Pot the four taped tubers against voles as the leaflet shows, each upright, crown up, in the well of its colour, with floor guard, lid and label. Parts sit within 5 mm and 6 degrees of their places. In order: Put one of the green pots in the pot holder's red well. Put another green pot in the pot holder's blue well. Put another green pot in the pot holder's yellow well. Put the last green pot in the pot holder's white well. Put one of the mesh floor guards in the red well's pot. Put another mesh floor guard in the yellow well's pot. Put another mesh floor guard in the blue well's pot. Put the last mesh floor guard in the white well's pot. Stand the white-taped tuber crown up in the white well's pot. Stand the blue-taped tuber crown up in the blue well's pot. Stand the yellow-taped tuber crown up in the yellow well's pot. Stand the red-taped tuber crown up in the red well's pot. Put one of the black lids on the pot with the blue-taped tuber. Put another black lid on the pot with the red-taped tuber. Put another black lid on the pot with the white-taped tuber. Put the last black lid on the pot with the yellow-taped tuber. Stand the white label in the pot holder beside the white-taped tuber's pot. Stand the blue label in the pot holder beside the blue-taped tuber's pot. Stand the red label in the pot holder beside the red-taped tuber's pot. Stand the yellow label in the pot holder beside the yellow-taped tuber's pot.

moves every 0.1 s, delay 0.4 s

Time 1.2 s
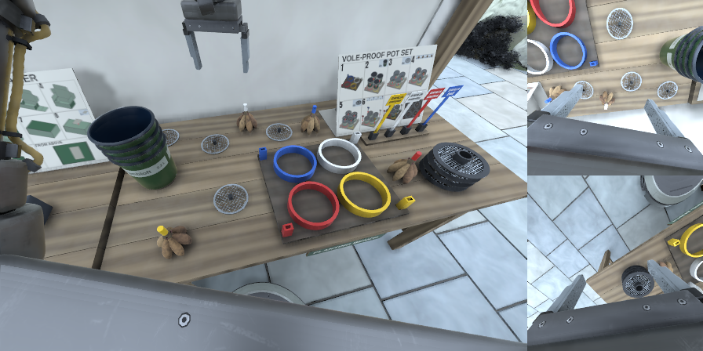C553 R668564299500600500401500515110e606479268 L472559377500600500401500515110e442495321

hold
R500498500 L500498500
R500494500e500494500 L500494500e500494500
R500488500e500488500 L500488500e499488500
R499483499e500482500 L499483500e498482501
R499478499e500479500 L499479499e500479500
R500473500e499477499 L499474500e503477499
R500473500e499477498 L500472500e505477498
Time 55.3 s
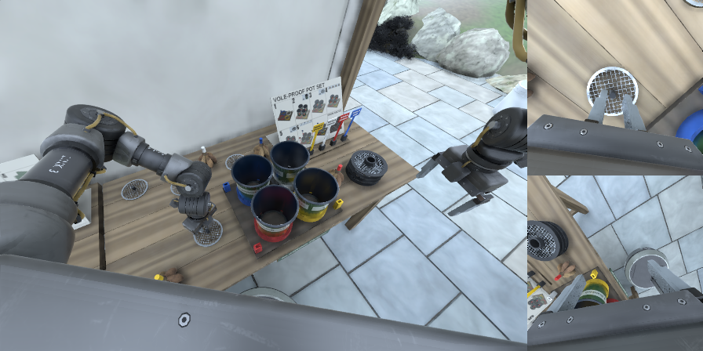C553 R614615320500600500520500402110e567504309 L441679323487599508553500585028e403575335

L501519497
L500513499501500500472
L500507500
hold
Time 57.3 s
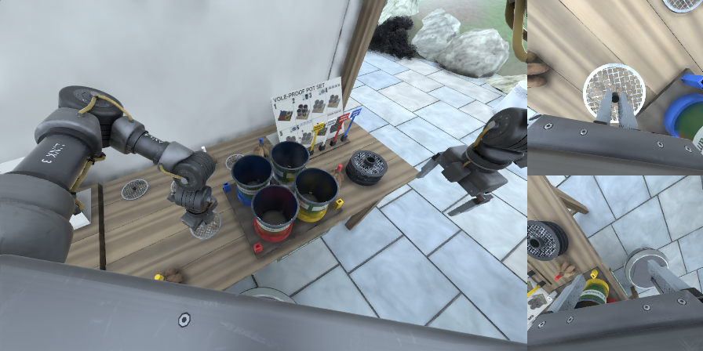C553 R614615320500600500520500402110e567504310 L445664322488599509553499585013e406566337

L547471506e545466501
L548478506e548468497
L551482507e547476495
L553485506e545487494
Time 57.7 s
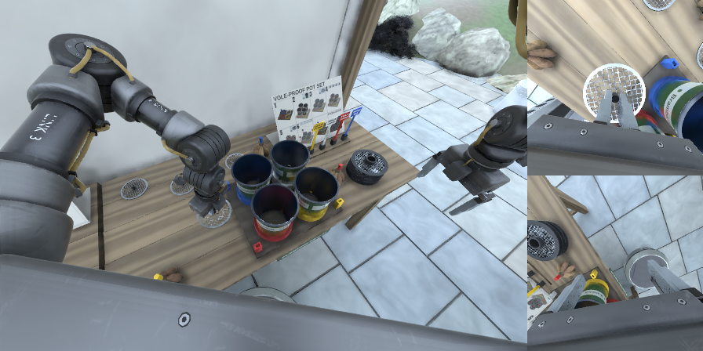C553 R614614320500600500520500402110e566504309 L458645324487599509553500585013e420547341

L553488507e543493493
L553492507e542497492
L548500506e540504492
L542507505e536509492
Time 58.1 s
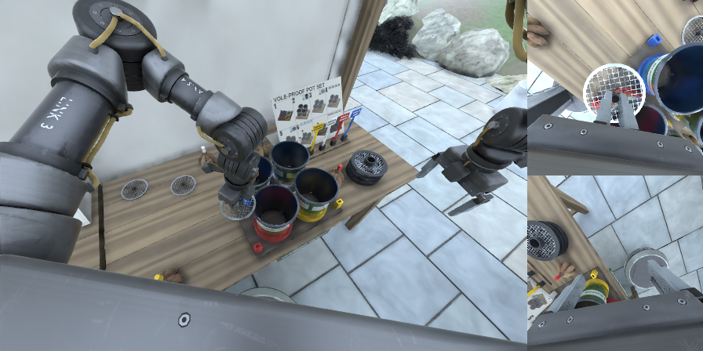C553 R614615320500600500520500402110e567504310 L479636327487599508553500585013e440534340

L528515503
L513518502
L503512501
hold
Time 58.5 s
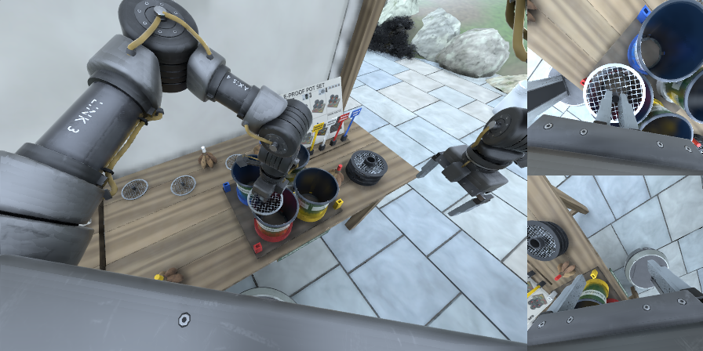C553 R614615320500600500520500402110e567504310 L501634329487599508553500585013e458533337

hold
hold
L501510500
L501522501
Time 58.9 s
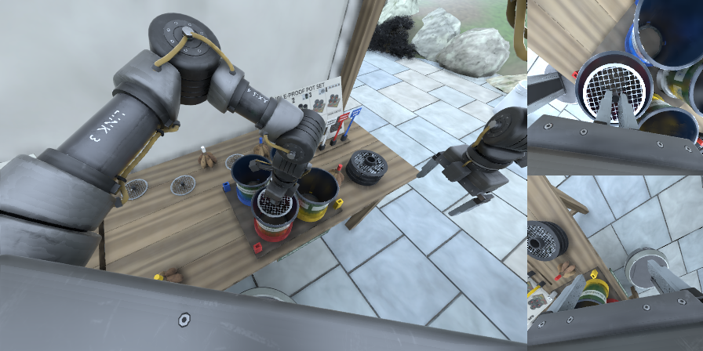C553 R614615320500600500520500402110e567504309 L506640330487599508553500585013e465538335

L500534501500500501500
L500541501
L500546500
L500547499e501544499
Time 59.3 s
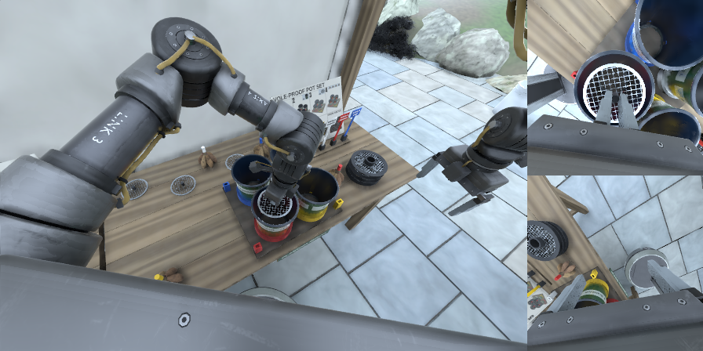C553 R614615320500600500520500402110e567504310 L507643330487599508553500585013e466540336

L500547499e500546497
L499546500e497548495
L500539500e498539494
L499531500
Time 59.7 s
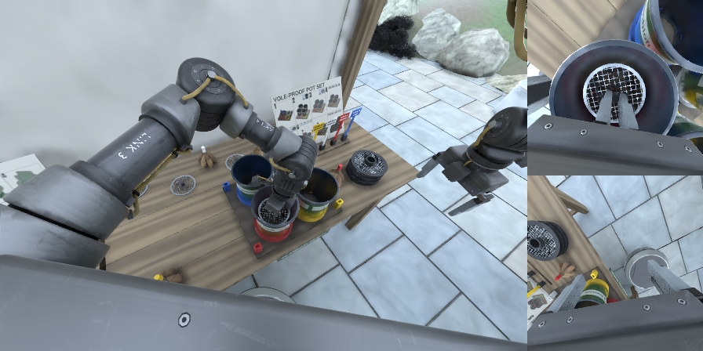C553 R614615320500600500520500402110e567504309 L507660330486599508553501585013e469553335

L500519500
L500510499501500499514e497512498
L500504500500500500509
L500501500500500500500
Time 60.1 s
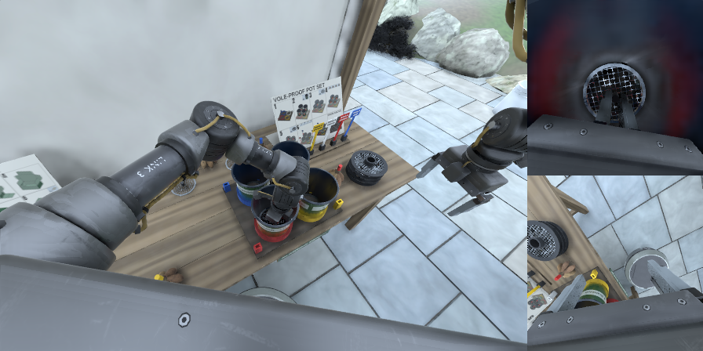C553 R614615320500600500520500402110e567504309 L507677330486599508553501585013e469573333

hold
hold
hold
hold
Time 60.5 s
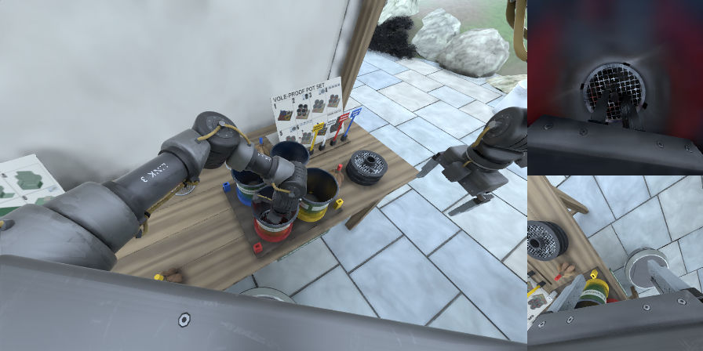C553 R614615320500600500520500402110e567504310 L507683330486599508553500585027e468578332

hold
L499488500
L500474500
L500460500
L500450500500500500506e494462509
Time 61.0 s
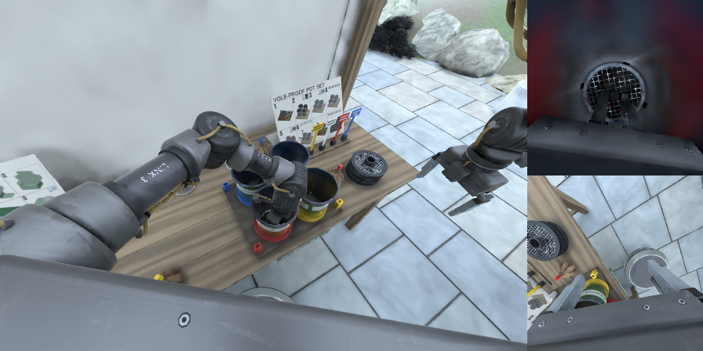C553 R614615320500600500520500402110e567504310 L507683330486599509553500585022e468578332

L496446502500499500500e496450508
L491447504e492447507
L482451508499496500500e483447506
L472457513499494500500e473454506
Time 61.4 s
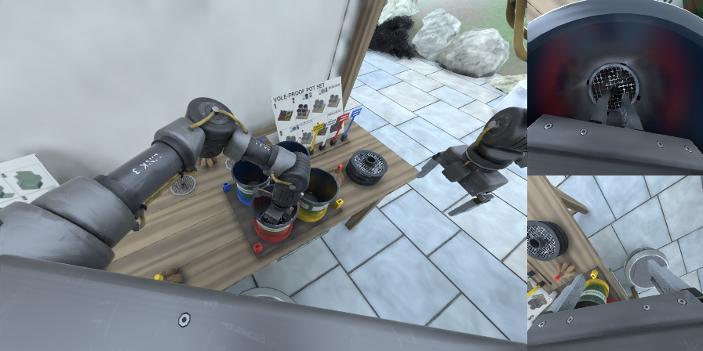C553 R614615320500600500520500402110e567504309 L507670330487599509553500585022e467571334

L461467517499492501500e462466507
L454476518499491501500
L450486518500491500500
L449492518500490500500
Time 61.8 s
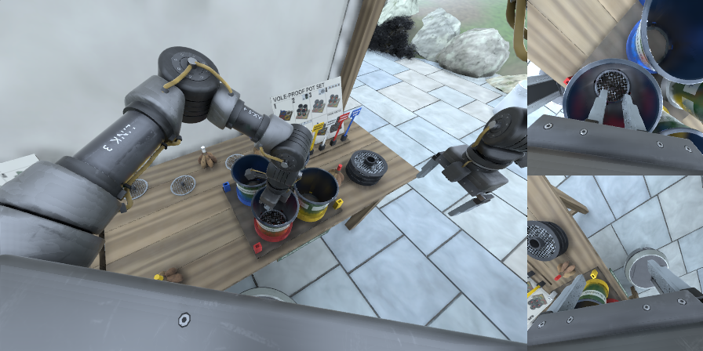C553 R614615320500600500520500402110e566504310 L501648333487599508550499587028e462550338

L448498516500490500500
L447501514500490500500e450498499
L446503513500490501500e453497496
L447504512500490501500
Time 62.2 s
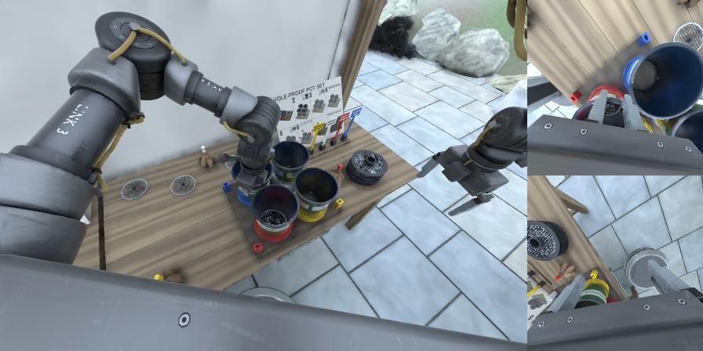C553 R614615320500600500520500402110e567504309 L482639340486599506538500592028e444539341

L446504511500490500500
L446504509500490500500
L445505507500490500500
L445505506500490500500
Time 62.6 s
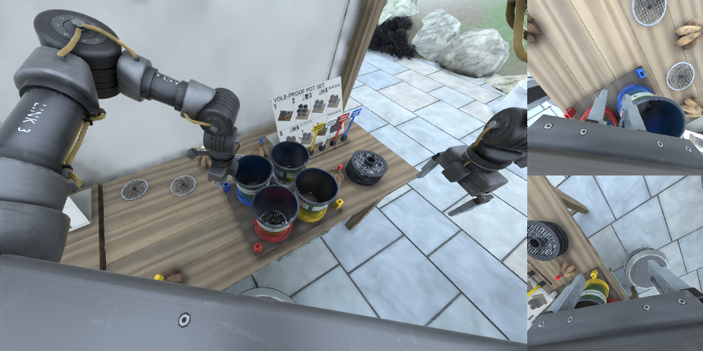C553 R614615320500600500520500402110e567504310 L459640347485599504524500597028e422538340

L445504505500490500500
L445504503500490501500
L445505502500490501500
L445505500500490500500
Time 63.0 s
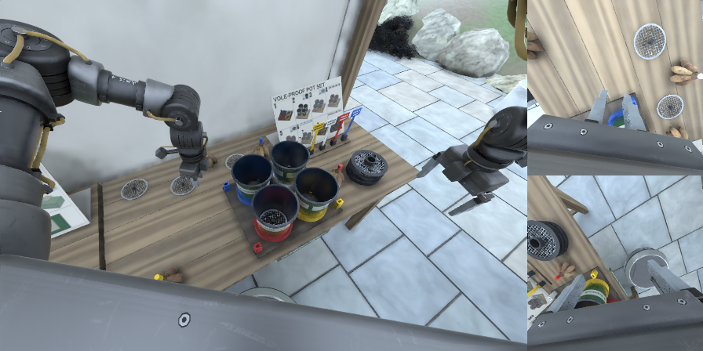C553 R614614320500600500520500402110e567504309 L436642350485599502510500600028e401539335

L446504499500490500500
L446504498500491500500e468503475
L446504497500491500500e470506474
L446504495501490501500e471511473
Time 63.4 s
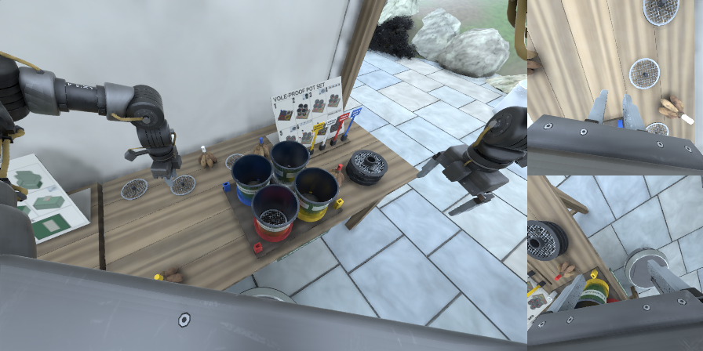C553 R614614320500600500520500402110e567504309 L413644352484599499495500600028e383542327

L445505493500490501500
L446504492500490500500
L446505490500490500500
L447504489501490501500
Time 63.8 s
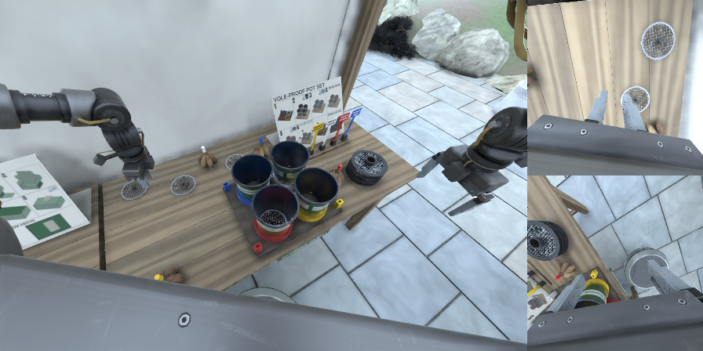C553 R614615320500600500520500402110e567504309 L390646351485599497481501598028e368544316

L447504488501490501500
L447504486500490500500
L448505484500490500500
L450505484500491501500
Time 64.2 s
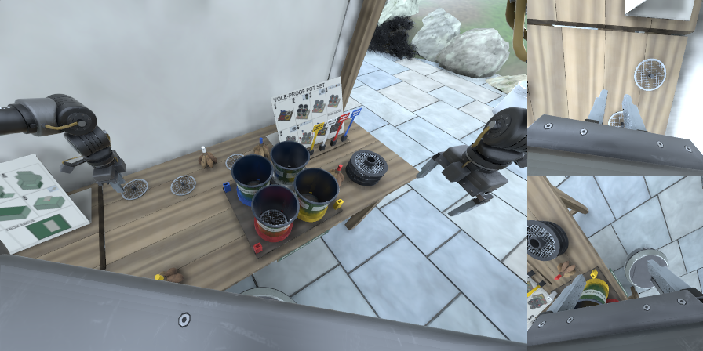C553 R614615320500600500520500402110e567504310 L367648347486599494466501594028e358549304

L456504485500492501500
L465503486500493500500
L480501492
L494500497500498501500
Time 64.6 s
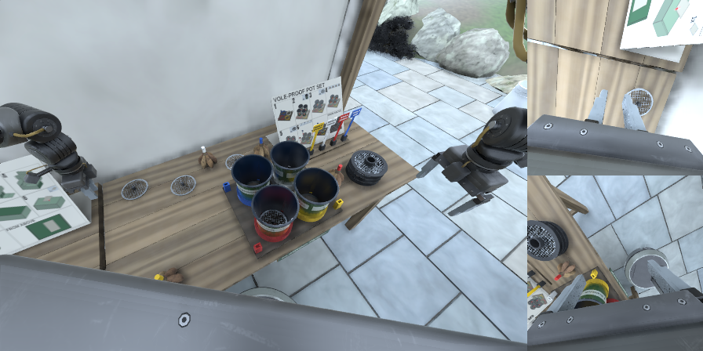C553 R614615320500600500520500402110e567504310 L344650341487599492453500588028e351552294

hold
hold
hold
hold
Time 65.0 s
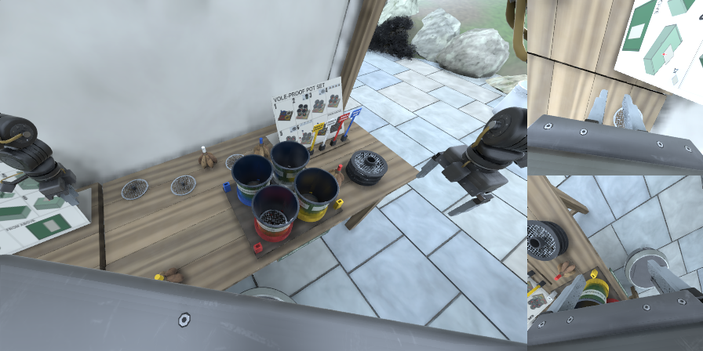C553 R614615320500600500520500402110e567504310 L332651336488599491446501584028e349553290

B504500498
B516500492
B532500484
B545499478
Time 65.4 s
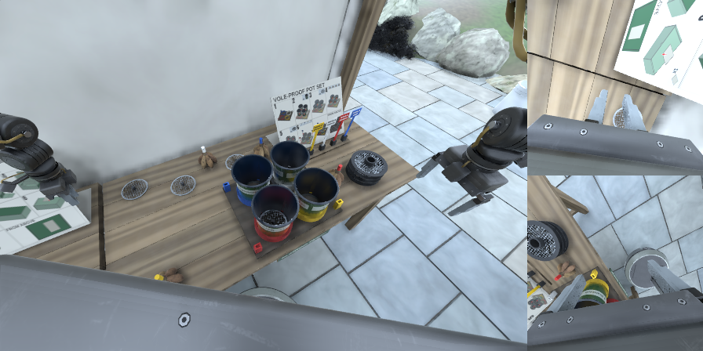C553 R614615320500600500520500402110e567504309 L332651336487599491445500584028e349553290

L502501508 B549499476
R502503504 B545499478
L500499498 B532499484
L499498493 B515500492
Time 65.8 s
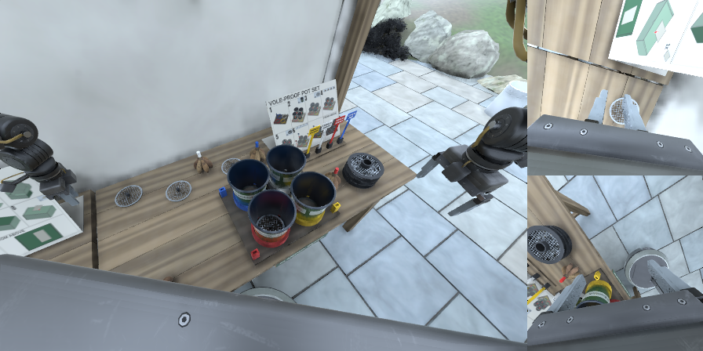C553 R614614320500600501520501402110e566505310 L332651337487599492445500584028e349554288

R498495491
hold
hold
hold
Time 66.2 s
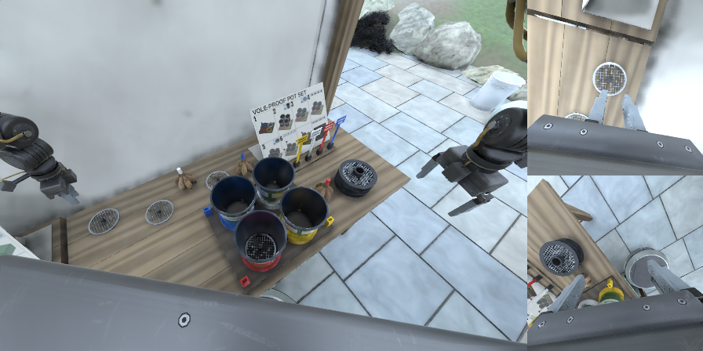C554 R613616318500600499520499402110e566504305 L331652335487599490446501584028e348553285

hold
hold
hold
hold
